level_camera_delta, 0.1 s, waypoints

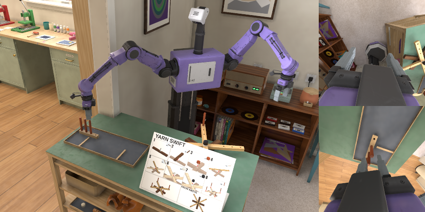R -407 915 1443, 0 100 0, 9 0 -100, 32. L 780 773 1504, 0 100 0, -78 0 -63, 94. Base. Camera 1075, 2 50 87, 100 -3 0

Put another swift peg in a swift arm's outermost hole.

R500541500500499500500 L499499500500501499500 B500500500
